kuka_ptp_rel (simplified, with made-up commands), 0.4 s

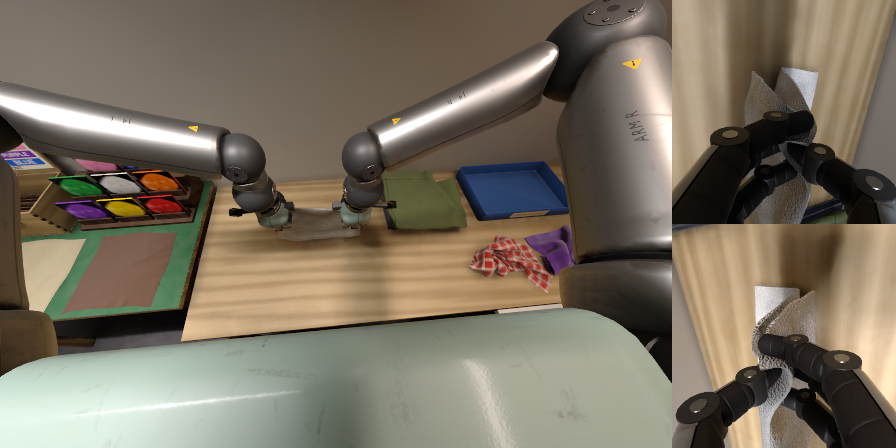R joints 106 20 -119 122 -67 -20 10, 483 -82 941, 37 -1 -93, -93 1 -37, 2, tips 0 -11 144, 23 -9 141, 0 8 147, -23 -4 143. L joints 104 29 -116 124 -69 -23 2, 492 121 944, 37 0 -93, 93 0 37, 1, tips 0 12 142, 23 12 141, 0 -7 147, -23 6 143. Torso joints 771. Base. Head -5 58. Camera 124 -6 1483, 52 -5 -85, -9 -100 0

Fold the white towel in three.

R: PTP_REL {A1 0.14, A2 -0.19, A3 0.04, A4 0.10, A5 -0.21, A6 -0.29, A7 0.31}
R: GRIP(0.0)
L: PTP_REL {A1 0.06, A2 0.08, A3 0.07, A4 -0.11, A5 0.01, A6 0.13, A7 -0.19}
L: GRIP(0.0)
